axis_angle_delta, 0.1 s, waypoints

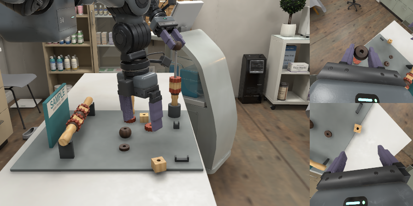R 358 -387 185, 9 0 -100, 71 -70 7, 94. L 478 32 305, 49 -59 -65, -77 -64 0, 42. Camera 384 -1022 476, 1 93 -36, 100 -1 0

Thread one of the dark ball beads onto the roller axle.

right position: 0.0 0.0 0.0
left position: 0.0 0.0 -2.8; rotation: -0.07 -0.04 1.00 0.5; gripper: 3.2
